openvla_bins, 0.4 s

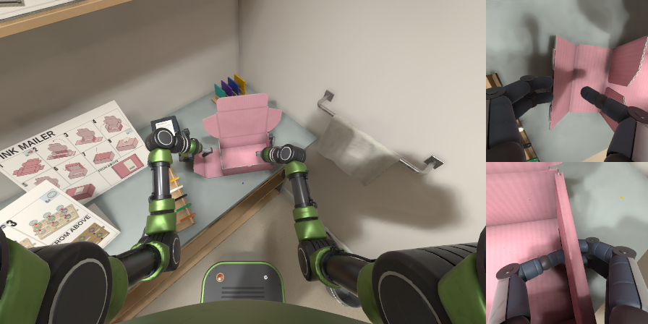R 127 -52 960, 7 -16 98, 99 -11 -9, 2, tips 0 -9 126, 12 10 130, -12 10 130. L -197 -21 885, 5 28 96, 98 -20 1, 37, tips 0 28 130, 12 -26 130, -12 -26 129. Base. Head 0 58. Camera 800, 0 -53 -85

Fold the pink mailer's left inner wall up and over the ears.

128 128 128 128 128 128 0 128 128 128 128 128 128 128 128 128 104 139 138 134 156 111 69 128 128 128 128 128 128 128 128 128 128 128 128 128 128
